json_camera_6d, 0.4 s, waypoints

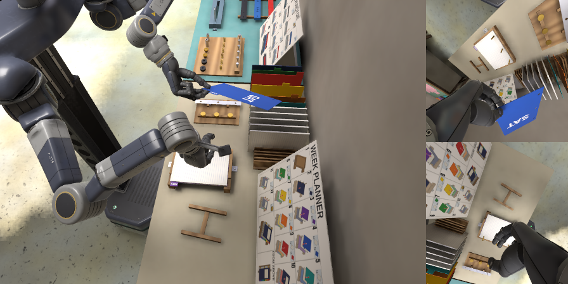R -7 6 795, 35 -37 86, -16 88 45, 29, tips 15 25 124, 23 68 125, 6 69 125, -10 40 66, -22 39 59. L -22 -162 819, 97 25 5, 24 -84 -48, 0, tips 15 -42 124, 24 -53 125, 4 -51 125, -10 -43 56, -22 -41 51. Base. Camera 956, -5 -55 -84
{"right": {"position": [-0.007, 0.006, 0.795], "rotation": [0.921, 0.300, -0.250, -0.163, 0.878, 0.450], "gripper": 0.029, "thumb": [0.015, 0.025, 0.124], "index": [0.023, 0.068, 0.125], "middle": [0.006, 0.069, 0.125], "ring": [-0.010, 0.040, 0.066], "little": [-0.022, 0.039, 0.059]}, "left": {"position": [-0.022, -0.162, 0.819], "rotation": [0.079, -0.478, 0.875, 0.237, -0.843, -0.482], "gripper": 0.000, "thumb": [0.015, -0.042, 0.124], "index": [0.024, -0.053, 0.125], "middle": [0.004, -0.051, 0.125], "ring": [-0.010, -0.043, 0.056], "little": [-0.022, -0.041, 0.051]}, "base": [0.000, 0.000, 0.000]}

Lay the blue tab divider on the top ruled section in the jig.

{"right": {"position": [0.023, -0.076, 0.745], "rotation": [0.867, 0.395, -0.304, -0.218, 0.849, 0.481], "gripper": 0.029, "thumb": [0.015, 0.025, 0.124], "index": [0.023, 0.068, 0.125], "middle": [0.006, 0.069, 0.125], "ring": [-0.010, 0.041, 0.065], "little": [-0.021, 0.039, 0.060]}, "left": {"position": [-0.024, -0.159, 0.816], "rotation": [0.084, -0.492, 0.866, 0.231, -0.836, -0.498], "gripper": 0.000, "thumb": [0.016, -0.069, 0.110], "index": [0.021, -0.041, 0.120], "middle": [0.005, -0.038, 0.117], "ring": [-0.011, -0.042, 0.056], "little": [-0.021, -0.041, 0.051]}, "base": [0.000, 0.000, 0.000]}
